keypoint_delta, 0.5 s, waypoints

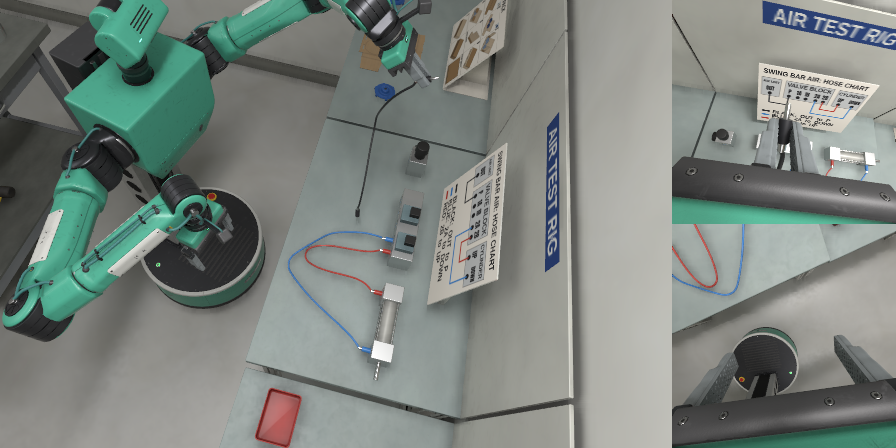R -223 973 437, 12 99 -5, -45 1 -89, 110. L 252 704 746, 71 69 -17, -24 0 -97, 14. Base. Camera 2177, 7 89 46, 100 -7 0

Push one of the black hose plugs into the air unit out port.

R500500500 L500500500503499514497499487 B500500500
